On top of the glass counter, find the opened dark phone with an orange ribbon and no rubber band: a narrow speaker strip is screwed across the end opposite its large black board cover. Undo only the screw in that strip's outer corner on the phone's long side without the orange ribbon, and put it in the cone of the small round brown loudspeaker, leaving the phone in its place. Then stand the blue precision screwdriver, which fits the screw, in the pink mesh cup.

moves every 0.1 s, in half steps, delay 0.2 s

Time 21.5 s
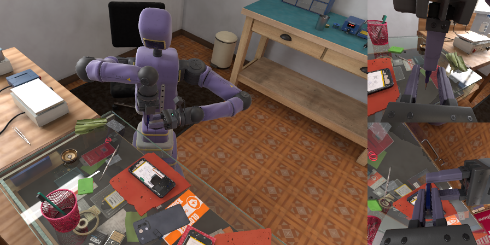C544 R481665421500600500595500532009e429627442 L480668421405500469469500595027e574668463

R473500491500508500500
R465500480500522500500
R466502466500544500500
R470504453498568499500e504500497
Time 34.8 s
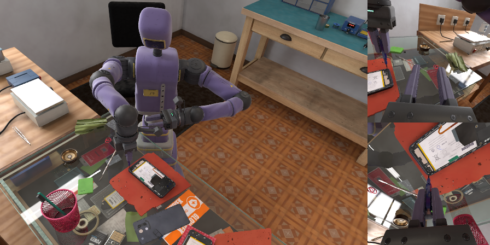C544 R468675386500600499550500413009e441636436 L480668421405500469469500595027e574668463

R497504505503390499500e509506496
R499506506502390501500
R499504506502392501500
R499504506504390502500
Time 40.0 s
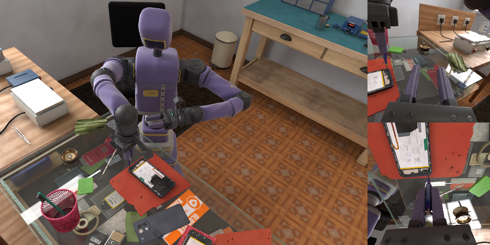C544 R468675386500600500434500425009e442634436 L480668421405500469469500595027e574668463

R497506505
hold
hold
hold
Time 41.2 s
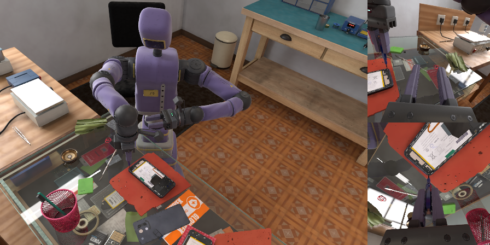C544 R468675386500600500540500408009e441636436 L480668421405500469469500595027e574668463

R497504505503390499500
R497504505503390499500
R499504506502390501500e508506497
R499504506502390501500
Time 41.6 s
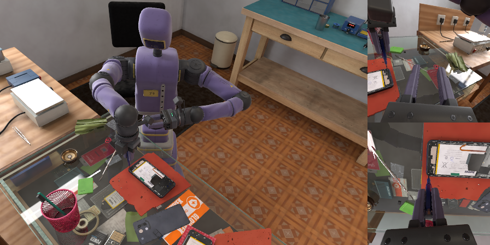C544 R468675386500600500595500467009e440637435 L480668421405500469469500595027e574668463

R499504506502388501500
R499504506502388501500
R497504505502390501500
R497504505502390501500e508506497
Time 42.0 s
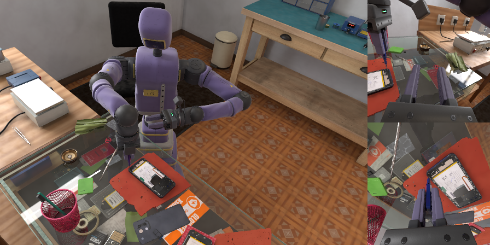C544 R468675386500600499588500548009e440638435 L480668421405500469469500595027e574668463

R497504505502390501500
R497504505502388501500
R497504505502388501500
R497504505502390501500
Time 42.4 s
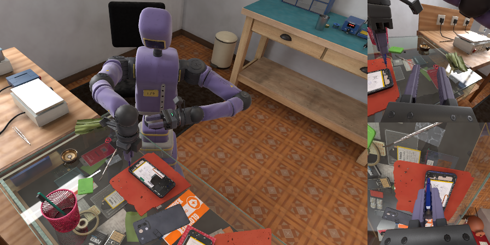C544 R468675386500600500534500594009e440638435 L480668421405500469469500595027e574668463

R497504505502390501500e507506499
R497504505500390500500
R497504505500390500500
R497504505502390501500
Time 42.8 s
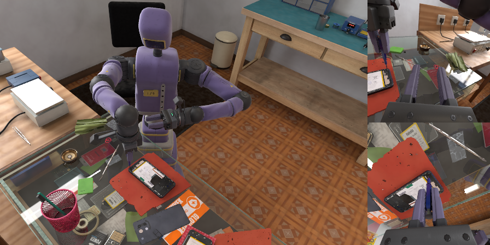C544 R468675386500600500453500588009e441639434 L480668421405500469469500595027e574668463

R497504505502390501500
R497504505500388500500e503500499
R497504505500388500500
R497504505502396501500
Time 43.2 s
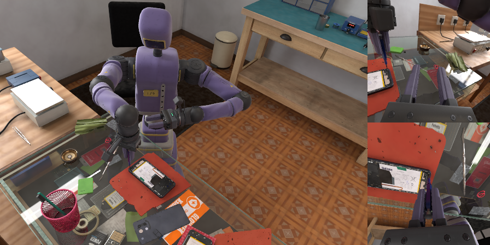C544 R468675387500600500403500526009e440640434 L480668421405500469469500595027e574668463

R498500504503436499500
R498496504501484498500
R497496505498540499500
R497496505497586501500
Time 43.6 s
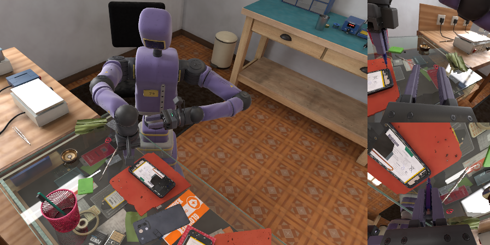C544 R468675386500600500405500469009e440640434 L480668421405500469469500595027e574668463

R499498506500606500500
R499500506500608500500e512496502
R497500505498608499500
R497500505498610499500
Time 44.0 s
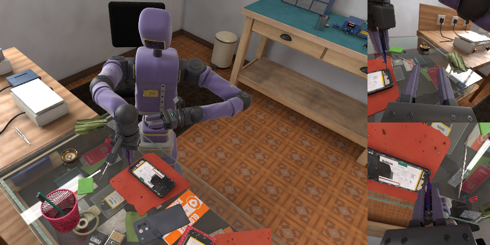C544 R468674386500600500405500531009e441640434 L480668421405500469469500595027e574668463

R497500505498610499500
R499500506500608500500
R499500506500608500500
R497500505500608500500e513496500
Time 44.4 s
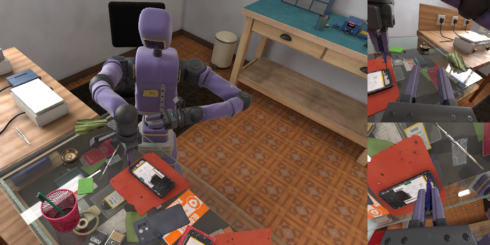C544 R468674386500600500468500595009e440639435 L480668421405500469469500595027e574668463

R497500505498608499500
R497498505497608501500
R497498505500608500500
R497500505498610499500
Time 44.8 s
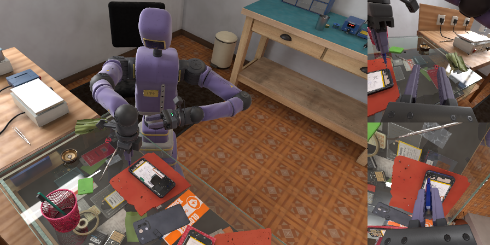C544 R468675386500600500539500592009e441638435 L480668421405500469469500595027e574668463

R497500505498610499500
R496500507498608499500e506496501
R498500508498608499500
R497498505498610499500
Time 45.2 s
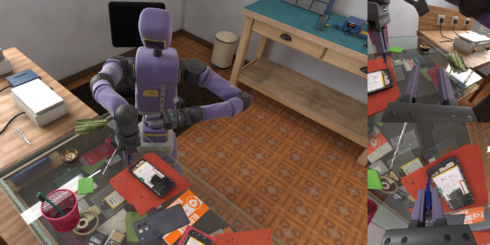C544 R468675386500600500597500524009e441637435 L480668421405500469469500595027e574668463

R497500505498610499500
R497500505498608499500
R497500505498608499500e512498499
R497500505498608499500
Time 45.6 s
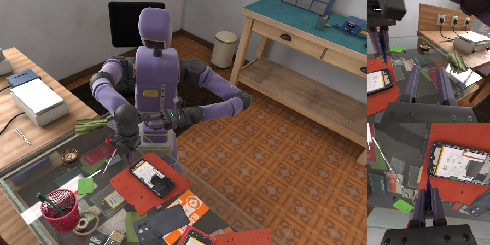C544 R468674386500600500583500444009e441637435 L480668421405500469469500595027e574668463

R497498505498610499500
R499498506498610499500
R499500506498608499500
R497500505498608499500e508498502
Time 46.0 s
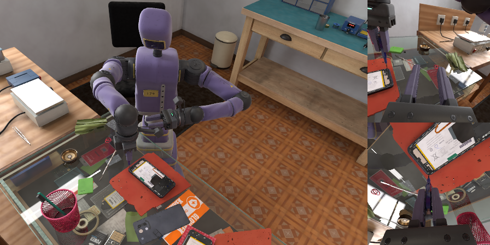C544 R468674386500600500514500401009e441636436 L480668421405500469469500595027e574668463

R497500505498608499500
R499498506498600499500
R499502506500562500500
R497504505500522500500
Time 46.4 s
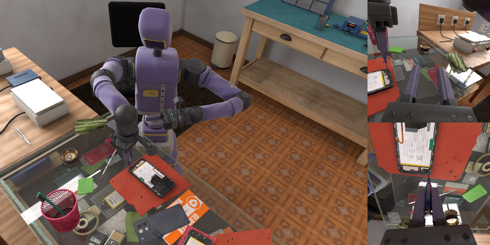C544 R468674386500600500446500416009e441635436 L480668421405500469469500595027e574668463

R497506505
R497506505
hold
hold
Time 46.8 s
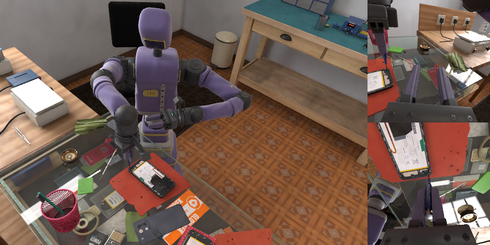C544 R468675386500600500431500427009e441635436 L480668421405500469469500595027e574668463

R497504505500454500500
R497504505502408501500e504508500
R497506505502392501500
R497506505502390501500
R497506505503388499500
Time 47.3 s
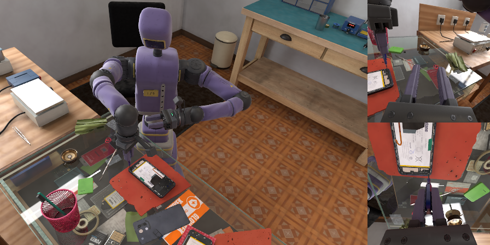C544 R468675386500600499459499409009e441635436 L480668421405500469469500595027e574668463

R497506505503390499500
R497506505502390501500e507508495
R497506505502388501500
R498506504502388501500
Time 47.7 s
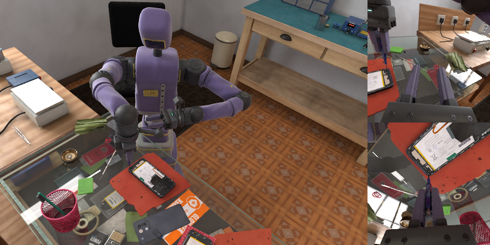C544 R468675386500600499549499413009e440636435 L480668421405500469469500595027e574668463

R498506504502390501500
R497506505502390501500
R497506505502390501500e506506497
R498506504502390501500
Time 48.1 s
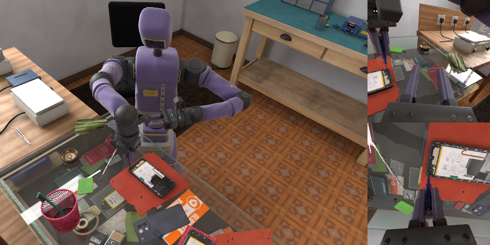C544 R468675386500600499595500468009e441637435 L480668421405500469469500595027e574668463

R498506504502390501500
R498506504502390501500
R498506504502388501500
R497506505500388500500e502502496
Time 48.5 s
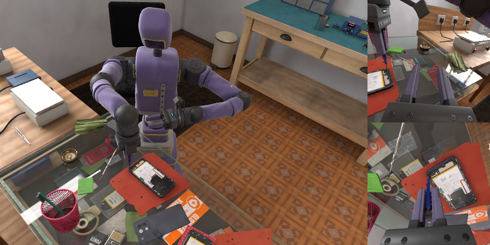C544 R468675386500600500583500556009e441639435 L480668421405500469469500595027e574668463

R497506505501390498500
R498506504503390499500
R498506504502390501500
R497506505500388500500
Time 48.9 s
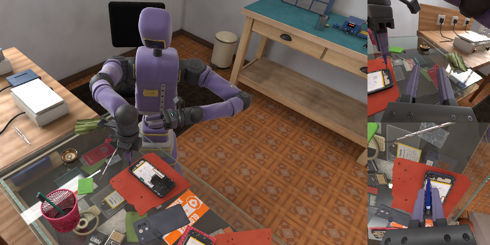C544 R468675386500600500514500599009e441639435 L480668421405500469469500595027e574668463

R497506505500388500500
R498506504502390501500e507506499
R498506504502390501500
R497506505501388498500
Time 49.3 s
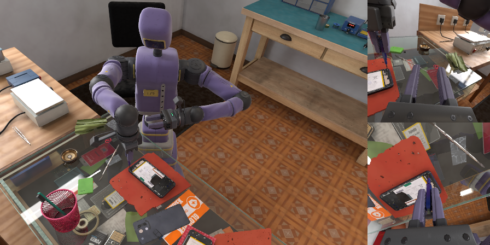C544 R468675386500600500436500577009e440640434 L480668421405500469469500595027e574668463

R497506505501388498500
R498506504502390501500
R498504504502398501500e510502498
R497500505503436499500
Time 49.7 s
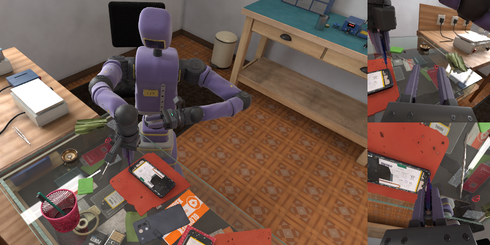C544 R468675386500600499401500515009e440640434 L480668421405500469469500595027e574668463

R497496505501484498500
R499496506500540500500
R499496506498586499500
R499498506498604499500
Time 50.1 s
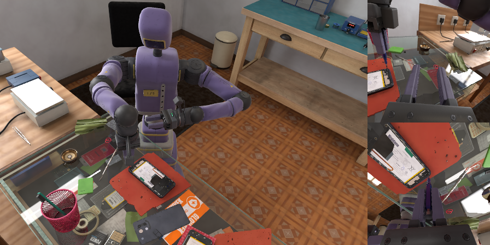C544 R468675386500600500404500474009e440640434 L480668421405500469469500595027e574668463

R497500505498608499500
R497500505499608502500e512496502
R499500506500608500500
R499500506498610499500
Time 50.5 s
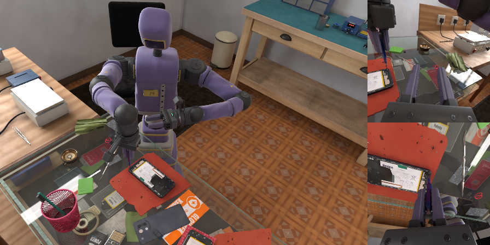C544 R468674386500600500408500540009e440640434 L480668421405500469469500595027e574668463

R497500505498610499500
R497500505500608500500
R497500505500608500500e513498500
R497500505498608499500
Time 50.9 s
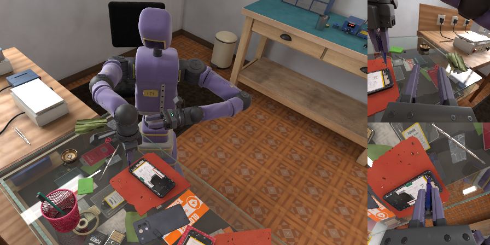C544 R468674386500600500478500598009e441639434 L480668421405500469469500595027e574668463

R497498505498608499500
R497500505500610500500
R499500506500610500500
R499500506498608499500e509496500
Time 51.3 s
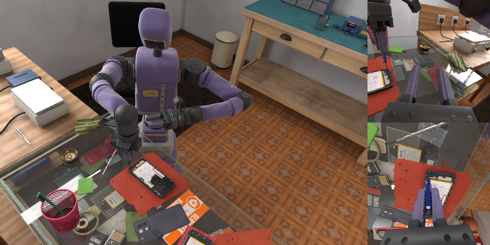C544 R468674386500600500548500588009e441638435 L480668421405500469469500595027e574668463

R497500505498608499500
R496498507498608499500
R496500507498610499500
R497500505498610499500
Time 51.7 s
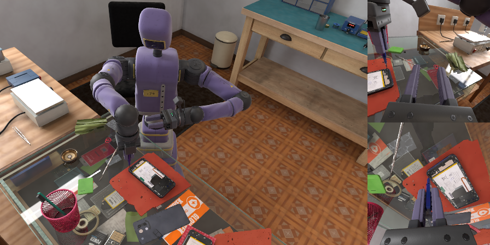C544 R468674386500600500599500514009e441637435 L480668421405500469469500595027e574668463

R497500505498608499500e509498500
R497500505498608499500
R497500505498608499500
R497500505498610499500
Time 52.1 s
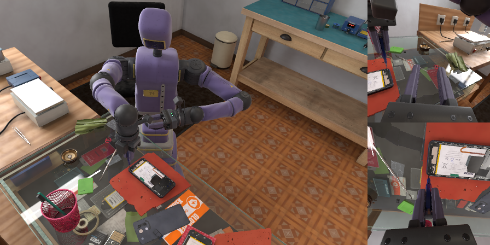C544 R468674386500600500577500436009e441636435 L480668421405500469469500595027e574668463

R497498505498610499500
R497498505498608499500e511496501
R498500508498608499500
R498500508498608499500
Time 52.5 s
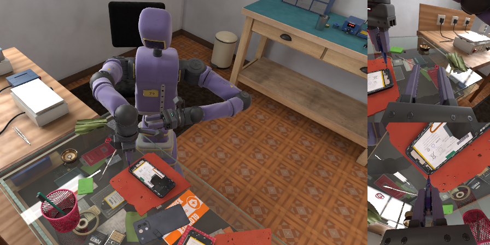C544 R468674386500600500504500400009e441635436 L480668421405500469469500595027e574668463

R497500505498602499500
R497500505500564500500
R499502506
R499506506
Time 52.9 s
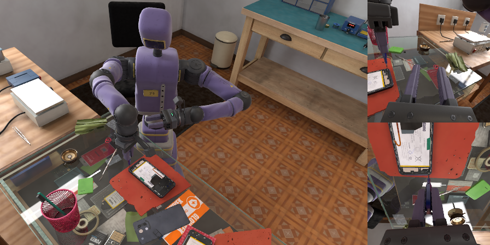C544 R468674386500600500439500421009e441635436 L480668421405500469469500595027e574668463

R497506505
R497506505500500500500
hold
hold
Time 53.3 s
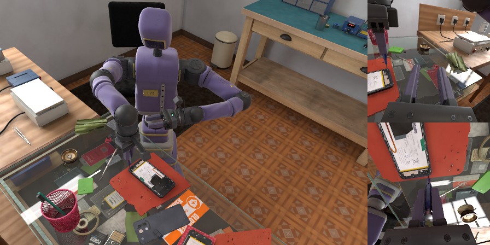C544 R468675387500600500431500427009e441635436 L480668421405500469469500595027e574668463

R498506504500454500500
R498506504502408501500e510506498
R498504504502390501500
R498504504502388501500
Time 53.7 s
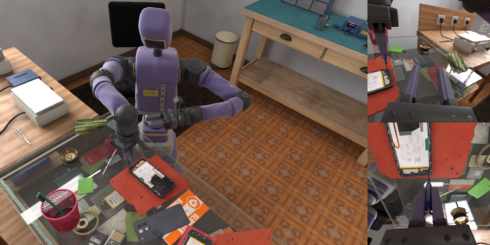C544 R468675386500600500459500409009e441635436 L480668421405500469469500595027e574668463

R497506505503390499500
R497506505503390499500
R497504505503388499500
R497504505503388499500
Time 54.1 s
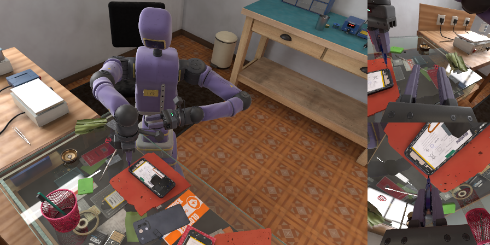C544 R468675386500600500540500408009e441636435 L480668421405500469469500595027e574668463

R497506505503390499500e505508498
R499506506502390501500
R499504506502388501500
R499504506502388501500
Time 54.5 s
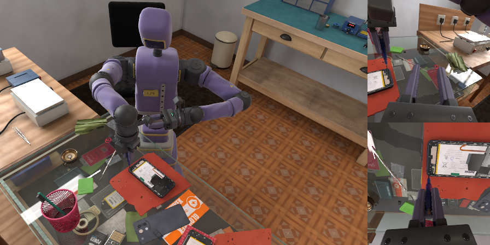C544 R468675386500600499595500467009e440637435 L480668421405500469469500595027e574668463

R499506506503388499500
R497506505502390501500e508504497
R497506505502390501500
R499504506502388501500
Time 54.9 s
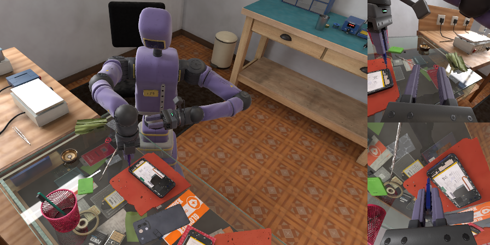C544 R468675386500600499592500539009e440638435 L480668421405500469469500595027e574668463

R497504505502388501500
R497506505502388501500
R497504505502390501500
R497504505502390501500e507506499
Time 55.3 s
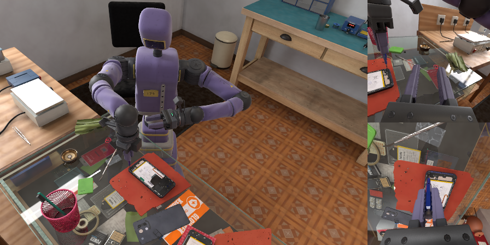C544 R468675386500600500523500597009e440639435 L480668421405500469469500595027e574668463

R497506505502388501500
R497504505502388501500
R497504505502390501500
R497504505500398500500
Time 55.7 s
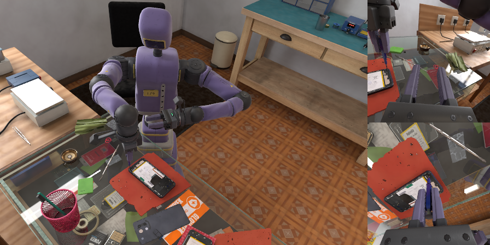C544 R468675386500600500443500582009e440640434 L480668421405500469469500595027e574668463

R497500505500434500500
R497496505500478500500
R497492505500508500500
R498488508500528500500e512492502
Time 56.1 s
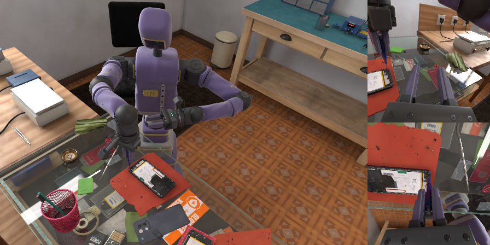C544 R468675386500600500412500547009e440640434 L480668421405500469469500595027e574668463

R499486511500552500500e512488504
R501484516498572499500
R503484529498586499500
R505486543500594500500
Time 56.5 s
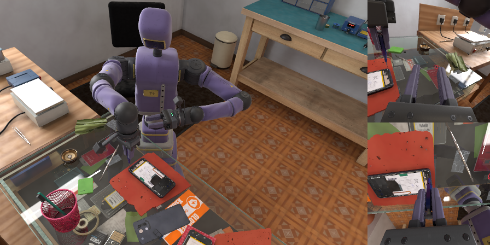C544 R468672387500600500435500576009e440637435 L480668421405500469469500595027e574668463

R507486556500596500500e469484511
R509488561500596500500e470480514
R510488564501598498500e475480514
R510488564501598498500
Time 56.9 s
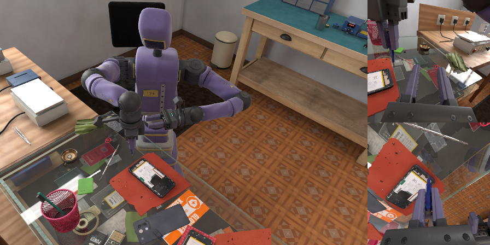C544 R470669396499600499492501600009e434635437 L480668421405500469469500595027e574668463

R510490564503598499500
R511490562503596499500
R509490556500590500500e491476518
R507490551500580500500e495474518
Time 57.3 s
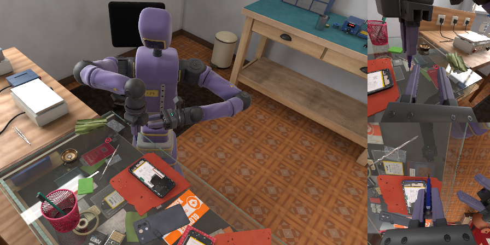C544 R472667411500600500568500573009e426629442 L480668421405500469469500595027e574668463

R506492541501562498500
R504494527501540498500
R502496514502520501500
hold
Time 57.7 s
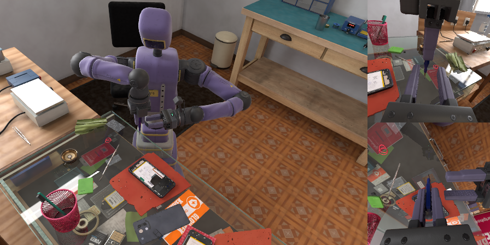C544 R474665419500600500594500534009e424625445 L480668421405500469469500595027e574668463

hold
hold
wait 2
R498500499
hold
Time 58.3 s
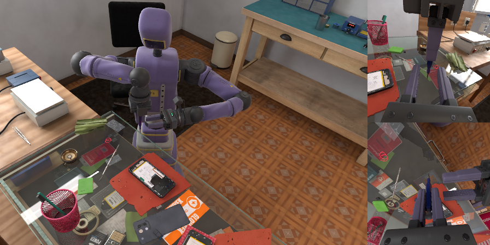C544 R474665420499600501595500531009e425624445 L480668421405500469469500595027e574668463

hold
hold
R506498505
R514498507
R524498510499500497500
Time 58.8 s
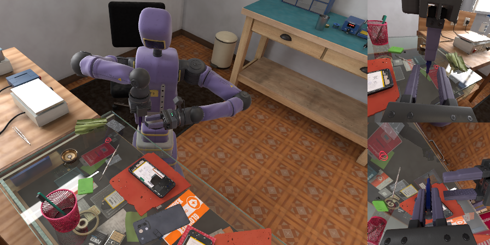C544 R474665419499600501595500531009e425625445 L480668421405500469469500595027e574668463

R530498511
R527500509
R519500507
R508498506
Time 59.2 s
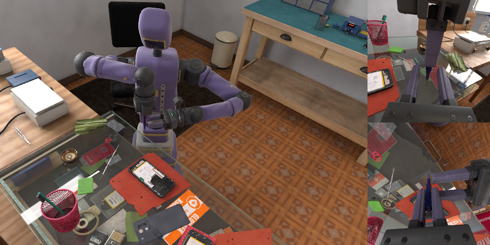C544 R480665421500600501595500531009e429624444 L480668421405500469469500595027e574668463

hold
hold
L496498503500500500472
R499500502
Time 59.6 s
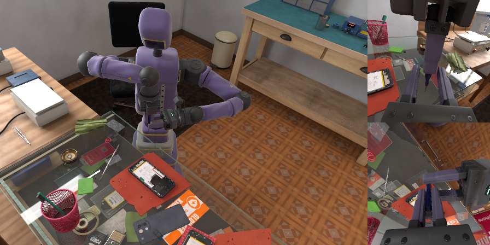C544 R482665422500600501595499531009e430624444 L480668421405500469469500595027e574668463

hold
hold
hold
hold
